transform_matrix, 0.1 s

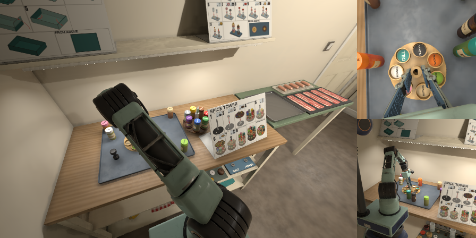R 624 156 906, 4 -26 -97, -98 -18 0, 31. Base. Head -20 43. Camera -2 106 1577, 69 -25 -68, -35 -94 0
matrix: 0.170 -0.984 0.045 0.624 -0.950 -0.176 -0.258 0.156 0.262 0.001 -0.965 0.906; gripper: 0.031
base: 0.000 0.000 0.000
head: -0.354 0.745

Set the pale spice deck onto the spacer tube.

matrix: 0.169 -0.984 0.046 0.624 -0.950 -0.176 -0.258 0.146 0.262 0.000 -0.965 0.933; gripper: 0.022
head: -0.352 0.745
